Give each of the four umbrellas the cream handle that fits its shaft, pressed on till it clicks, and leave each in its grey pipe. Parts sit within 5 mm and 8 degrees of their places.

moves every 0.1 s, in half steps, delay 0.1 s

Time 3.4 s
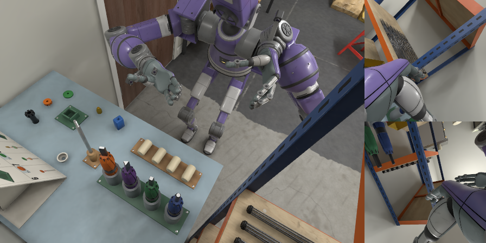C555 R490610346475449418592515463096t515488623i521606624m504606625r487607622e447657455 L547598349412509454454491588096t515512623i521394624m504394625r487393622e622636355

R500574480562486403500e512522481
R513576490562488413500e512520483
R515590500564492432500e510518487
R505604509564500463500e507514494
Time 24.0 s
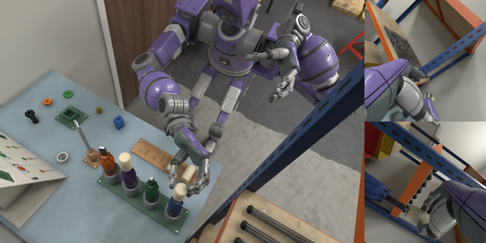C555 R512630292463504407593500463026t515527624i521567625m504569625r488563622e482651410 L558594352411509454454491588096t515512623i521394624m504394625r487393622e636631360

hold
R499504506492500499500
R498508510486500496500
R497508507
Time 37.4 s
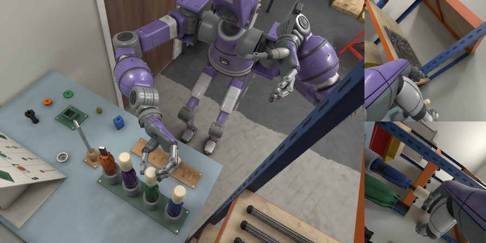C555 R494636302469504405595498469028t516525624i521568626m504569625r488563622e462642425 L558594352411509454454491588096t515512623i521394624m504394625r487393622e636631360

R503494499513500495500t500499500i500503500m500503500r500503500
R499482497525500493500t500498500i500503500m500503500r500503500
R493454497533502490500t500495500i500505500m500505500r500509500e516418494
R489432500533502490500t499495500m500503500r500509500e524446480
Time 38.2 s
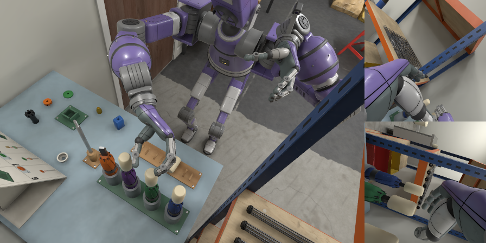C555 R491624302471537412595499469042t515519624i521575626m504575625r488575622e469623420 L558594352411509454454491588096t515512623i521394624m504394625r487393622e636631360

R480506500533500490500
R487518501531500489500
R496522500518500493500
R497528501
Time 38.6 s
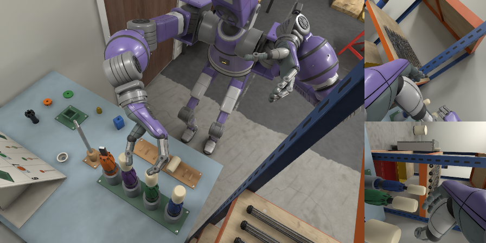C555 R488625303475559423595500469042t515519624i521575626m504575625r488575622e479619414 L558594352412509454454491588096t515512623i521394624m504394625r487393622e636631360

R498528499502502501500
R496530500
R497538497i502499500
R495542496i502498500
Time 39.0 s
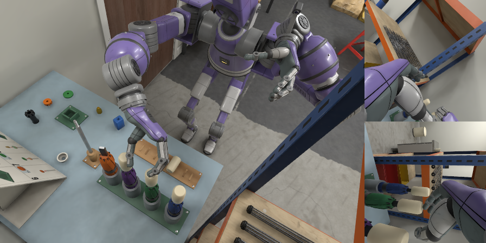C555 R488628304476561424595498469042t515519624i518576625m504575625r488575622e478621414 L558594353411509454454491588096t515512623i521394624m504394625r487393622e636631360

R495546496
R495548496i505498500
hold
R494544493i508497501
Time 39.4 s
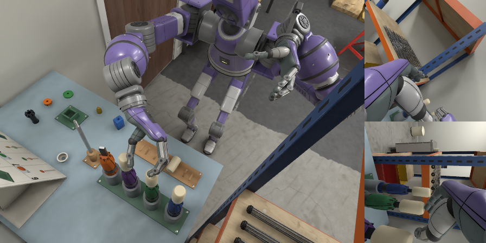C555 R488630304477559423595496469043t515518624i515577625m503575625r488575622e476623415 L558594353411509454454491588096t515512623i521394624m504394625r487393622e636631360

Ri509496501
Ri509495501
R495538491i510495501
R495512491i510494501
R499486497
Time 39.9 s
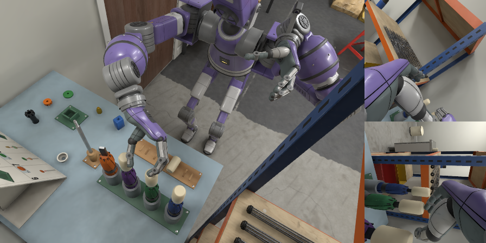C555 R488629304477559423595495469043t515518624i516576625m503575625r488575622e476623415 L558594353411509454454491588096t515512623i521394624m504394625r487393622e636631360

R511482516i508494500e498470510
R524488541507502503500i505497500
R537508564512504498500
R551530574515506496500i497503500
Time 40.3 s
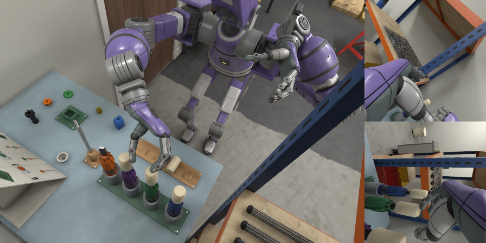C555 R490627307476563426595499468040t515518624i527570626m504575625r488575622e474619417 L558594352411509454454491588096t515512623i521394624m504394625r487393622e636631360

R553556573518508493500i494504500
R549570567519508491500e462498542
R546580559519508491500i497502500
R543586551519508491500
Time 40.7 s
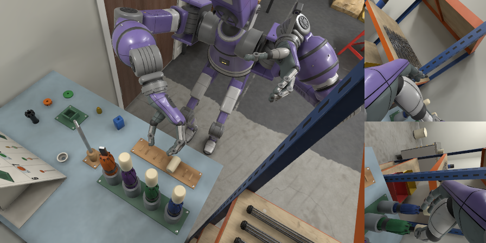C555 R500637323475572435593499463041t515518624i522574626m504575625r488575622e464618428 L558594352411509454454491588096t515512623i521394624m504394625r487393622e636631360

R538592543519508491500
R534594537519508491500e493516501
R528598530519508491500e494522498
R524600521519508491500e500528491
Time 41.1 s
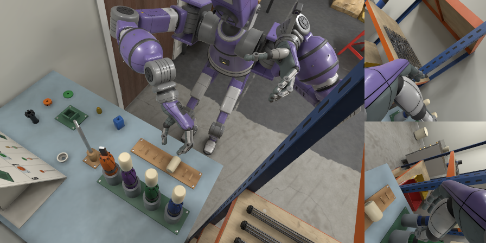C555 R508656333476581447590499457042t515518624i521575626m504575625r488575622e460621431 L558594352411509454454491588096t515512623i521394624m504394625r487393622e636631360

R515600511519508491500e502536486
R508586501517508492500e505536485
R503558497511506494500e506526485
R500534496508502497500e507512490
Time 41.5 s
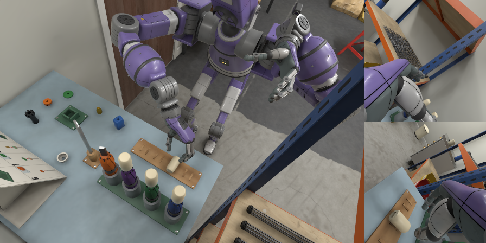C555 R512677337478589460587500451042t515518624i521575626m504575625r488575622e461627428 L558594352412509454454491588096t515512623i521394624m504394625r487393622e636631360

Re502510496
R498506499
R500500500
hold
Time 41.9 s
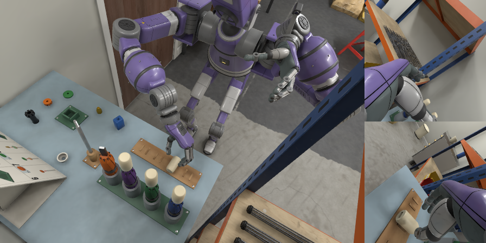C555 R512681336479591463587500450042t515518624i521575626m504575625r488575622e461630426 L558594352411509454454491588096t515512623i521394624m504394625r487393622e636631360

hold
hold
R496508494509502493500
R492518488521502487500
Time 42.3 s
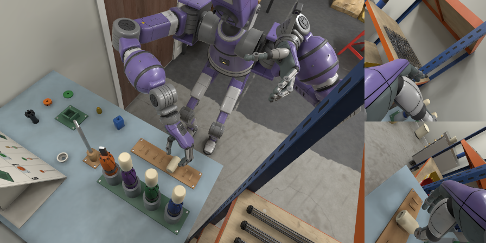C555 R512681336479591464587500450042t515518624i521575626m504575625r488575622e462630426 L558594352411509454454491588096t515512623i521394624m504394625r487393622e636631360

R490532483529500484500
R488540482532500481500
R490542483533500479500
R493536486530500480500
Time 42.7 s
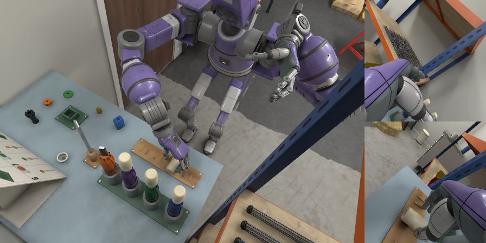C555 R510689333491598485586500450042t515518624i521575626m504575625r488575622e466636420 L558594352412509454454491588096t515512623i521394624m504394625r487393622e636631360

R497526492523500486500
R497516497515500491500
R498508499
hold
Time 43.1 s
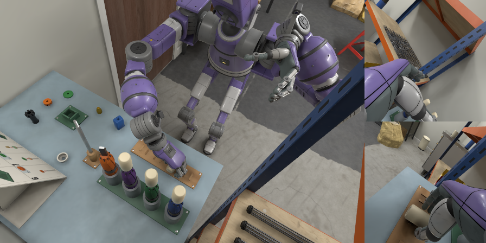C555 R510694333500600500587500450042t515518624i521575626m504575625r488575622e474643414 L558594352412509454454491588096t515512623i521394624m504394625r487393622e636631360

hold
hold
Rt500503500i500496500m500497500r499497500
Rt500509500i500491500m500492500r499491500
Rt500511500i500494500m500490500r500494500
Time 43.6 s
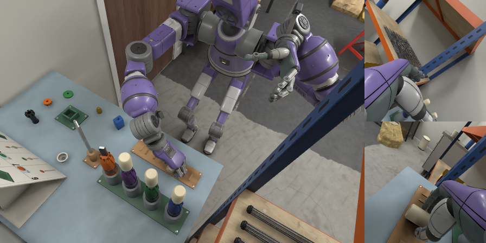C555 R510694333500600500587500450040t515519624i521574626m504574625r488575622e474643414 L558594352411509454454491588096t515512623i521394624m504394625r487393622e636631360

Rt500504500i500494500m500495500r500494500
Ri500497499m500500499r500494500
Rt501509497i500493498m500498498
Rt501516495i500491497m500496498
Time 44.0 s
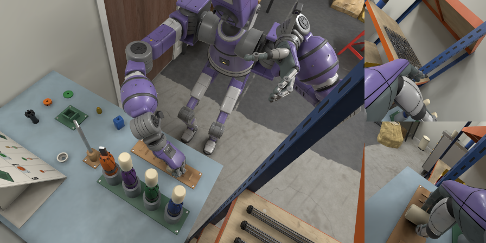C555 R510694333500600500587500450029t515524625i521568626m504568626r487565622e474643414 L558594352411509454454491588096t515512623i521394624m504394625r487393622e636631360

Rt501518495i500490497m500495499
R500498500
R500490500497500501500t501516496e497488503
R500478500492498503500r500499499e489480510
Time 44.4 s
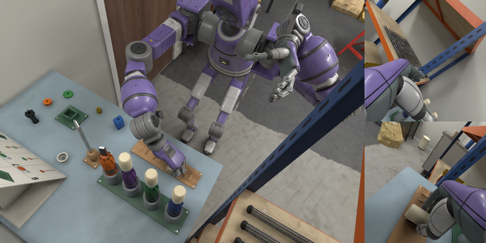C555 R510694333500600500587500450027t515526624i521567625m504568625r487563622e474643414 L558594352411509454454491588096t515512623i521394624m504394625r487393622e636631360

R498458504480494506500e471474522
R494440508470492509500e455470537
R489426510466492509500e452466545
R482416512463490510500e454462550
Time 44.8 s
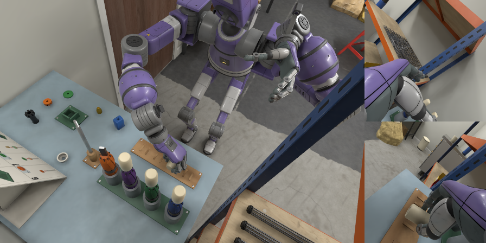C555 R509686333496599487588497453027t515526624i521567625m504568625r487563621e469638418 L558594352411509454454491588096t515512623i521394624m504394625r487393622e636631360

R477418512465490511500e460470548
R470418513464490513500e461476549
R466422513465490511500e464484548
R462420512463490510500e468484549 Le502496501
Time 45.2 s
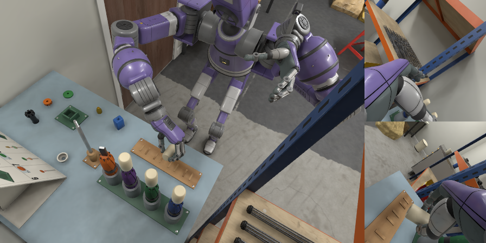C555 R504668334490591460592493461027t515526624i521567625m504568625r487563621e459631429 L558594352411509454454491588096t515512623i521394624m504394625r487393622e636631360

R459424513463492510500
R457424509462492512500
R451434507465490511500
R447434505465490511500
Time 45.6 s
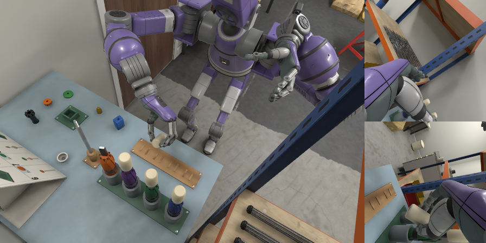C555 R495651336487576436595490469027t515526624i521567625m504568625r487563621e453629439 L558594353411509454454491588096t515512623i521394624m504394625r487393622e636631360

R444436504465492511500
R443438501465492511500e486512527
R437444494464490513500e490516518
R431446488462490512500e494524508
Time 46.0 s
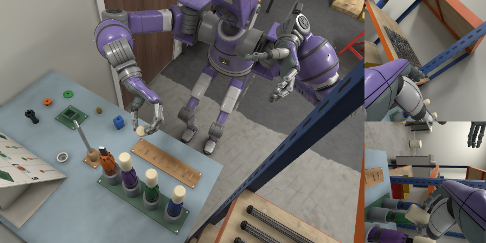C555 R484637336487556418597491478027t515526624i521567625m504568625r487563621e449632446 L558594352411509454454491588096t515512623i521394624m504394625r487393622e636631360

R428456480462490512500e499532497
R429466473462492512500e505534485
R433486464462492512500e511544474
R440502458462490512500e519546462
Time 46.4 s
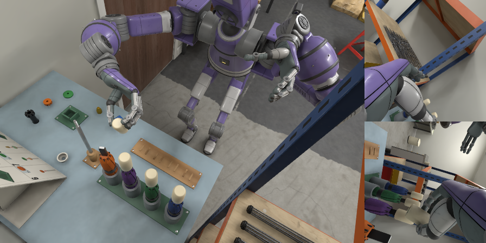C555 R469626331490531405599494487027t515526624i521567625m504568625r487563621e448638446 L558594352411509454454491588096t515512623i521394624m504394625r487393622e636631360

R458522462467492512500
R473528471472494510500
R486528483482496507500
R495518491492500503500
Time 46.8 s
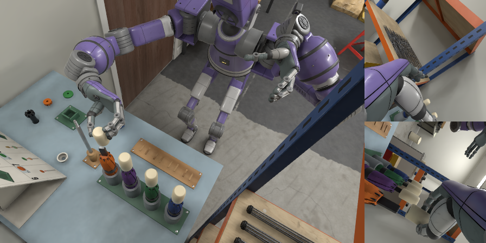C555 R460628324495507400600499495027t515526624i521567625m504568625r487563621e452647439 L558594352412509454454491588096t515512623i521394624m504394625r487393622e636631360

R499508497
R500502500
hold
hold
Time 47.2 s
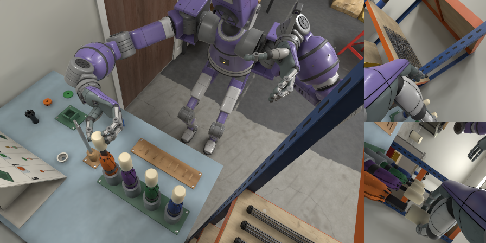C555 R459630322495503400600500495027t515526624i521567625m504568625r487563621e453650438 L558594352411509454454491588096t515512623i521394624m504394625r487393622e636631360

R500504500496500500500
R498510499492500499500
R498512499
R500510500
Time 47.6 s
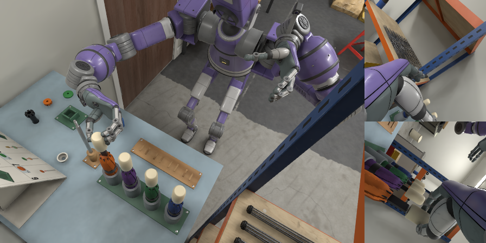C555 R459632322495500400600499495027t515526624i521567625m504568625r487563621e453652438 L558594352411509454454491588096t515512623i521394624m504394625r487393622e636631360

R502508501500498500500
R502510501
R500508500
R500508500
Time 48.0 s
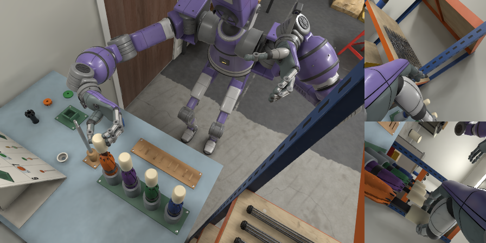C555 R459634322496500400600499496027t515526624i521567625m504568625r487563621e454653438 L558594352411509454454491588096t515512623i521394624m504394625r487393622e636631360

hold
R500502500
hold
hold
R500510500t501512497i499492498
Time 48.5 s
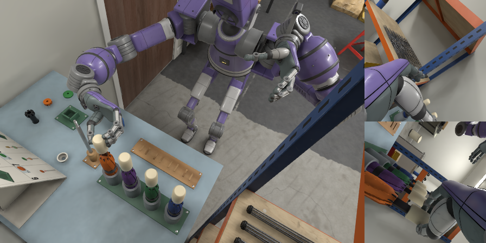C555 R459634322496500400600499496027t515526624i521567625m504568625r487563621e454654438 L558594352411509454454491588096t515512623i521394624m504394625r487393622e636631360

R500520500t500504499i500497499m500499499
R500516500t500499500i500501500m500501500r500501500
R500504500502500501500t500499500i500501500m500502500r500502500
R503494499511502500500t500499500i500502500m500502500r500503500
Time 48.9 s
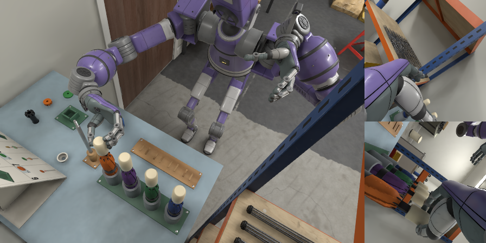C555 R459637322496500400600499496030t515524624i521569625m504569625r487563621e454656438 L558594352411509454454491588096t515512623i521394624m504394625r487393622e636631360

R501484498522504499500t500498500i500502500m500503500r500503500
R498456499528504497500t500495500i500505500m500505500r500507500e494430493
R492434499529504498500r500510500
R486434498529506498500
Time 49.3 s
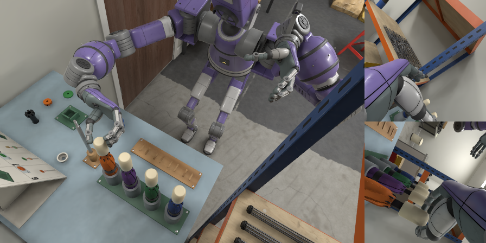C555 R459631322493515401600499493038t515521624i521573625m504573625r487569621e453648438 L558594352411509454454491588096t515512623i521394624m504394625r487393622e636631360

R481452498530506496500
R478472499530506496500i500501500
R478490499529504498500
R483506499529504498500
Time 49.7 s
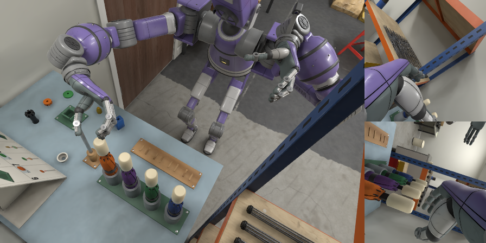C555 R454624322490536407599499489041t515519624i521575625m504575625r487576621e457632432 L558594352412509454454491588096t515512623i521394624m504394625r487393622e636631360

R487516499527504499500
R494522499518504499500
R498526499
R499528502
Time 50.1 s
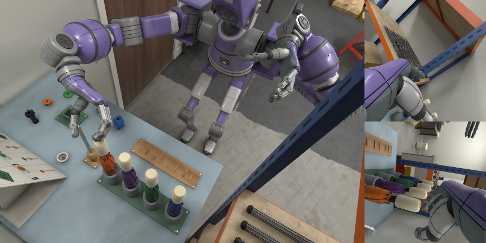C555 R452627322489551414599500487041t515519624i521575625m504575625r487576621e463624425 L558594352411509454454491588096t515512623i521394624m504394625r487393622e636631360

R500530500
R498536499
R497542497
R495544496i505500501
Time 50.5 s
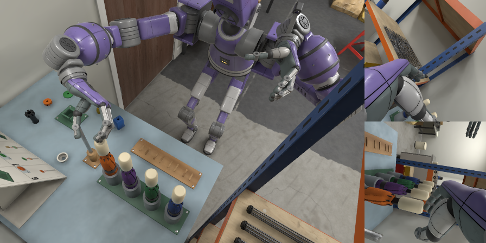C555 R453629323489549413599498487042t515519624i516575625m504575625r487576621e461628428 L558594353411509454454491588096t515512623i521394624m504394625r487393622e636631360

R495546496i507499501
Ri508498501
R494544493i509497501
hold
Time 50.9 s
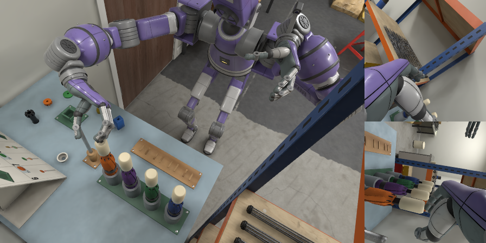C555 R453630323490547413599496486043t515519624i515577625m503575625r487576621e460630429 L558594353411509454454491588096t515512623i521394624m504394625r487393622e636631360

Ri510496500
R496538494i511496500
R496512494i511495500
R498484495
R512478503503504508500e490482518
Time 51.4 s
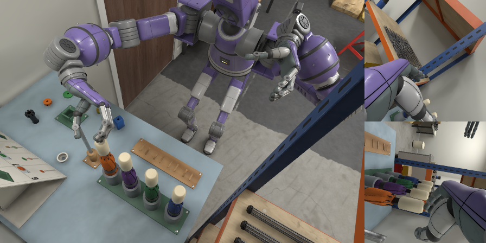C555 R453629323490548413599496486042t515519624i519575625m503575625r487576621e460629428 L558594353411509454454491588096t515512623i521394624m504394625r487393622e636631360

R531482518497508507500i505498500
R551490533493512506500i498501500
R569498537491514505500i496503500
R576510535489514504500
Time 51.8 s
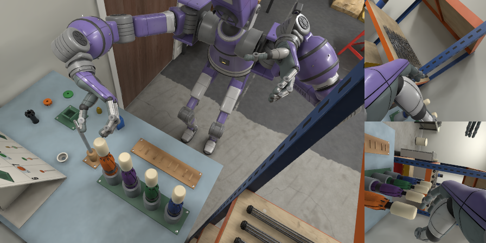C555 R458625326483547413598500481040t515519624i526572625m504575625r487576621e454629436 L558594352411509454454491588096t515512623i521394624m504394625r487393622e636631360

R580516537490512502500i497502500e470502563
R578524536490512502500e479490554
R574530535490514502500
R555530524490512502500
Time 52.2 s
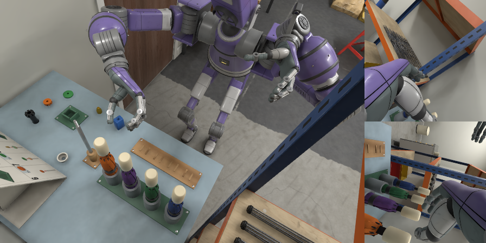C555 R473628334472540413595501470042t515519624i522575625m504575625r487576621e448629449 L558594352411509454454491588096t515512623i521394624m504394625r487393622e636631360

R533526514491508500500
R513518506496504500500
R506508502
hold
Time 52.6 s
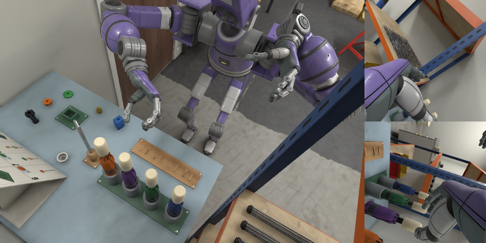C555 R481633338466534412593500464042t515519624i521575625m504575625r487576621e446629454 L558594352411509454454491588096t515512623i521394624m504394625r487393622e636631360

hold
hold
hold
hold
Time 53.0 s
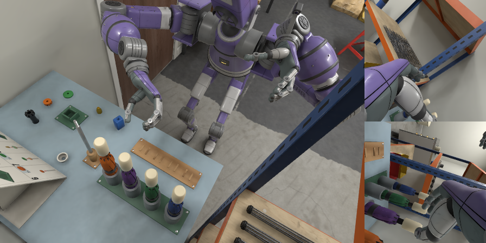C555 R481633338466534413593500464042t515519624i521575625m504575625r487576621e446629454 L558594352411509454454491588096t515512623i521394624m504394625r487393622e636631360

hold
hold
hold
hold
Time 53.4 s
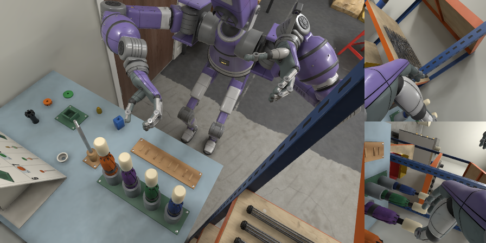C555 R481633338466534413593500464042t515519624i521575625m504575625r487576621e446629454 L558594352411509454454491588096t515512623i521394624m504394625r487393622e636631360

done
